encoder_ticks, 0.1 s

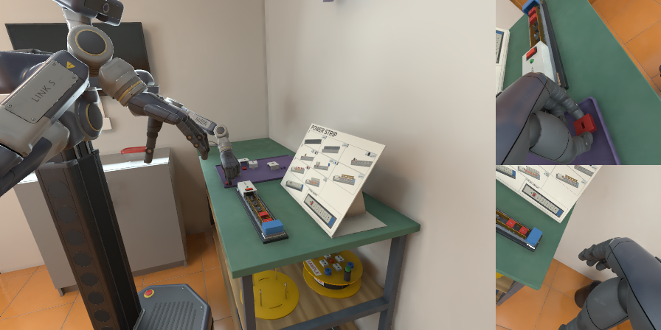R joints 85 81 -43 134 94 -100 35, 322 -260 312, 0 0 -100, 98 17 0, 96, tips 15 -12 123, 21 106 124, 4 106 125, -13 107 122, -28 104 102. L joints 84 78 -117 97 112 -47 -74, 370 280 19, 1 0 -100, -32 95 0, 7, tips 15 -32 124, 16 -64 125, 6 -43 72, -10 -40 64, -21 -40 58. Torso joints 560. Base. Camera 484 -765 454, -2 95 -33, 100 0 -6
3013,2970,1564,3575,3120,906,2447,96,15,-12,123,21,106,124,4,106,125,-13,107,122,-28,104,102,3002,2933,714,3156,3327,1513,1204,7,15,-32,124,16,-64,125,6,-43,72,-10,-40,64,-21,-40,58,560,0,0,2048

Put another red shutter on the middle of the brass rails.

3012,2971,1564,3575,3120,906,2448,96,15,-12,123,21,106,124,4,106,125,-13,107,122,-28,104,102,3002,2934,714,3154,3326,1511,1205,0,16,-46,121,17,-50,121,6,-43,69,-10,-40,61,-20,-40,56,560,0,0,2048
